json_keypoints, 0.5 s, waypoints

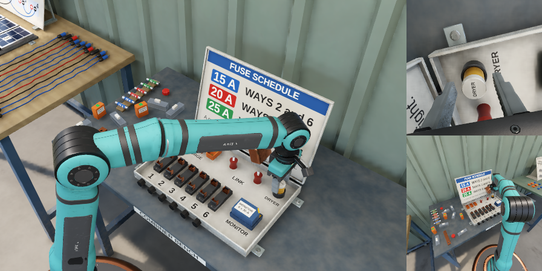R 484 -541 54, 0 0 -100, -94 35 0, 50. Camera -330 -598 1032, 67 26 -70, 35 -94 -1
{"arm": {"points": [484.3, -540.8, 173.6, 516.9, -552.8, 53.4, 450.8, -528.5, 53.7]}}

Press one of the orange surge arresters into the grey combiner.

{"arm": {"points": [495.9, -461.8, 203.6, 528.7, -473.7, 83.5, 462.5, -449.4, 83.7]}}
